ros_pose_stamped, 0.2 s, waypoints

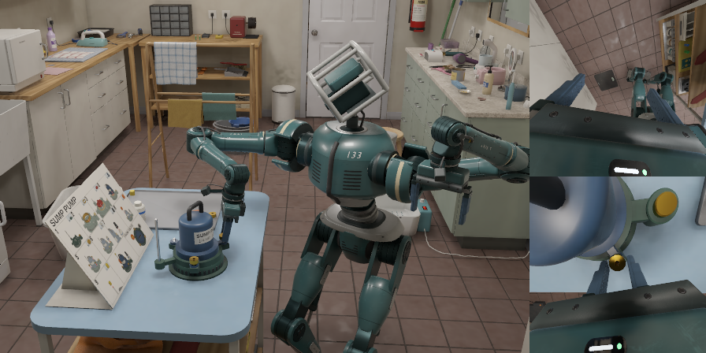R 401 -229 82, 13 -15 -98, -72 -69 1, 33. L 331 402 319, 0 0 -100, 0 -100 0, 110. Base. Camera 1560 784 924, -74 -55 -39, -59 80 0
right_pose: {position: {x: 0.4010, y: -0.2291, z: 0.0816}, orientation: {x: 0.915, y: -0.389, z: 0.092, w: 0.043}}
right_gripper: {position: 0.0326}
left_pose: {position: {x: 0.3312, y: 0.4024, z: 0.3187}, orientation: {x: 1.000, y: 0.000, z: -0.002, w: 0.001}}
left_gripper: {position: 0.1100}
base: {forward: 0.0000, left: 0.0000, turn_left: 0.000}

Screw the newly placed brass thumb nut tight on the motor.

right_pose: {position: {x: 0.4007, y: -0.2320, z: 0.0816}, orientation: {x: 0.983, y: -0.152, z: 0.100, w: 0.015}}
left_pose: {position: {x: 0.3308, y: 0.4020, z: 0.3186}, orientation: {x: 1.000, y: 0.000, z: 0.000, w: 0.000}}
base: {forward: 0.0006, left: 0.0000, turn_left: -0.001}
